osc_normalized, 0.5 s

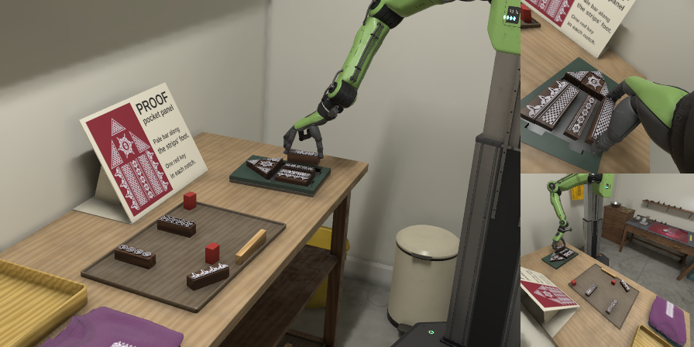R 162 -578 75, 2 1 -100, 30 -95 -1, 94, tips 14 -8 124, 24 102 126, 6 100 126, -11 43 56. Base. Camera 1855 588 854, -73 -57 -39, -63 78 3

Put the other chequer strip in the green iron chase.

[0.005, 0.004, -0.166, 0.012, -0.002, -0.005, -0.65, 0.000, 0.000, 0.000, 0.000, 0.000, 0.000, 0.000, 0.000, 0.000, 0.000, 0.000, 0.000, 0.000, 0.000, 0.000]
